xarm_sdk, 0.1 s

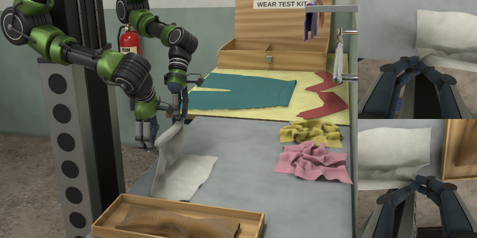R 176 -165 933, 0 0 -100, 0 -100 0, 0, tips 0 -5 141, 12 6 144, -12 6 144. L 183 68 941, 0 0 -100, -1 -100 0, 0, tips 0 6 145, 12 -6 147, -12 3 145. Base. Camera 628 -1185 1405, -32 89 -34, 95 32 -5
right.set_servo_cartesian([176.4, -165.4, 933.4, 179.9, -0.1, -0.3])
right.set_gripper_position(0)
right.move_thumb(0.0, -4.7, 141.1)
right.move_index(11.5, 5.7, 144.0)
right.move_middle(-11.5, 6.2, 144.3)
left.set_servo_cartesian([182.9, 68.3, 941.5, -179.8, 0.0, -0.3])
left.set_gripper_position(0)
left.move_thumb(0.0, 6.5, 144.7)
left.move_index(11.5, -6.0, 146.8)
left.move_middle(-11.5, 2.7, 145.0)
base.move(0.0, 0.0, 0.0)

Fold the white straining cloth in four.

right.set_servo_cartesian([197.2, -165.3, 919.4, 180.0, -0.1, -0.3])
right.move_thumb(0.0, 7.2, 134.9)
right.move_index(11.5, -4.9, 138.9)
right.move_middle(-11.5, -5.5, 139.0)
left.set_servo_cartesian([208.3, 68.3, 925.9, -179.7, 0.0, -0.4])
left.move_thumb(0.0, -14.1, 133.5)
left.move_index(11.5, 12.4, 138.0)
left.move_middle(-11.5, 16.6, 137.0)
base.move(0.2, 0.0, 0.0)
